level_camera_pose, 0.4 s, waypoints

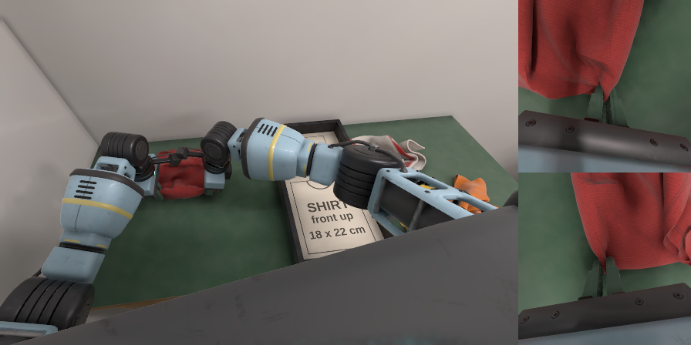R -146 580 391, -28 96 2, -11 -6 99, 7. L -290 580 372, -1 100 8, 13 8 -99, 7. Base. Head -15 52. Camera 1399, 0 79 62, 100 0 0
R464645348472596502489494599007 L428645343499600508513508401007 B500500500 E500500

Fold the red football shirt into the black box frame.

R464638349467593513491483598006 L427638344497596528513528405007
